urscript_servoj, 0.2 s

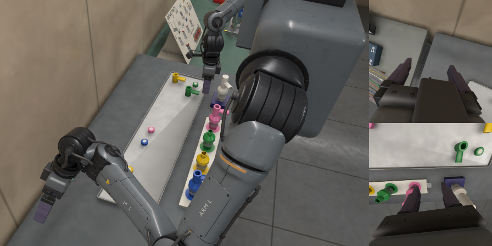R joints 68 90 -115 121 -48 -22 -75, 223 -440 162, -1 0 -100, 13 -99 0, 53. L joints 12 29 -34 106 32 -95 8, 502 298 222, 33 35 -88, 16 -94 -31, 94. Torso joints 652. Base. Camera 100 701 1010, 12 -72 -68, -96 -25 9
servoj([1.1888, 1.5753, -2.0102, 2.1131, -0.8338, -0.3826, -1.3119]) # right
rq_move(112) # right
servoj([0.2061, 0.5128, -0.5980, 1.8480, 0.5632, -1.6549, 0.1466]) # left
rq_move(0) # left
set_torso([0.652])
set_base([0.000, 0.000, 0.0000])

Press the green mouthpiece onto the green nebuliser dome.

servoj([1.1644, 1.5065, -2.0077, 1.9375, -0.7703, -0.3002, -1.3723]) # right
